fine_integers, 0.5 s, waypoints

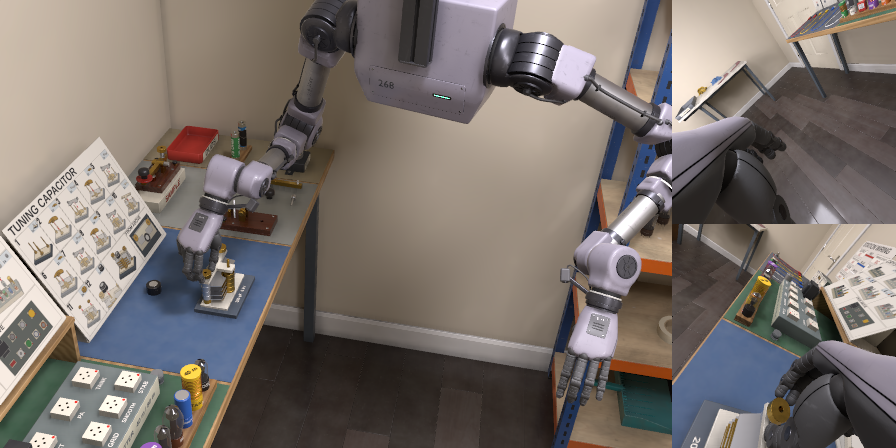R 371 -347 105, -1 -1 -100, 100 -5 -1, 29, tips 16 25 124, 22 69 125, 5 69 125, -11 40 63, -27 38 58. L 328 449 126, 0 0 -100, -100 0 0, 96, tips 15 12 123, 26 -105 124, 5 -106 125, -16 -106 122, -40 -102 103. Base. Camera 1492 469 1158, -76 -34 -56, -43 90 4
37057,-34666,10536,22719,21616,-243,2904,1569,2478,12400,2242,6860,12487,500,6903,12485,-1135,3985,6296,-2715,3794,5752,32800,44916,12635,22196,-22208,12,9600,1502,1198,12309,2592,-10542,12444,500,-10619,12530,-1612,-10633,12168,-3972,-10202,10319,0,0,0

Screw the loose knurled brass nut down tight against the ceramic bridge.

36943,-34701,10538,7600,30523,-15,2979,1555,2502,12400,2242,6961,12487,500,6913,12482,-1148,4003,6509,-2725,3807,5894,32829,44907,12641,22212,-22216,8,9600,1503,1195,12310,2592,-10541,12444,500,-10617,12530,-1611,-10633,12168,-3972,-10201,10319,-1,4,-1
